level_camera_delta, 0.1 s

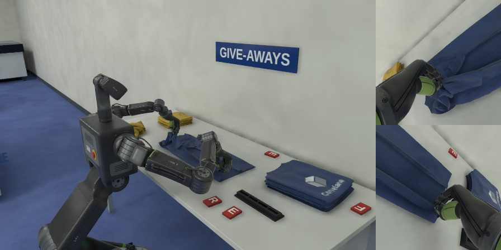R 145 775 1445, -9 99 -6, 81 11 57, 0, tips 18 50 120, 22 59 126, 5 53 124, -13 51 122, -28 53 109. L -112 722 1867, -5 100 -5, -81 -7 -58, 0, tips 14 -47 121, 22 -56 126, 3 -56 125, -13 -49 122, -28 -52 110. Base. Camera 828, -1 34 94, 100 3 0

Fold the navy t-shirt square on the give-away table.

R506504504499500501500t504531479i497473487m499491495r500500500l500500500 L512511508499500501501t507466477i497525487m502513494r500500500l500500500 B500500500
